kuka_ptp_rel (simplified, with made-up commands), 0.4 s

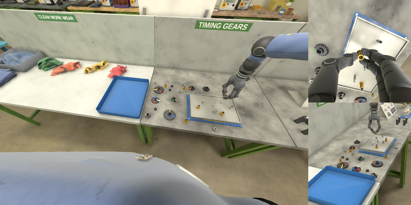R joints 111 39 -127 100 -66 12 -62, 780 -306 108, -3 -2 -100, -87 -50 3, 4, tips 0 -15 176, 15 13 178, -15 10 177. Torso joints 710. Base. Camera 124 19 707, 55 21 -81, 35 -93 -1

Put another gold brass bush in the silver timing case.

PTP_REL {A1 -0.10, A2 0.58, A3 -0.23, A4 1.11, A5 0.25, A6 -0.89, A7 0.20}
GRIP(0.0)
